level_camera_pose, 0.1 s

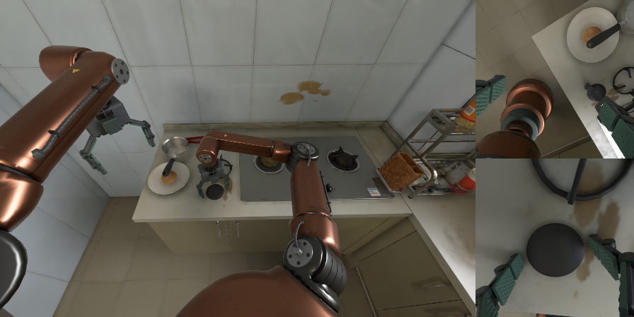R -109 766 483, 0 100 0, 92 0 40, 104. L -328 428 387, 0 100 0, 69 0 72, 138. Camera 780, 0 75 67, 100 0 0
R473691371500600500592500540104 L418607347500600500569500572138

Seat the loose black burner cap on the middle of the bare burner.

hold
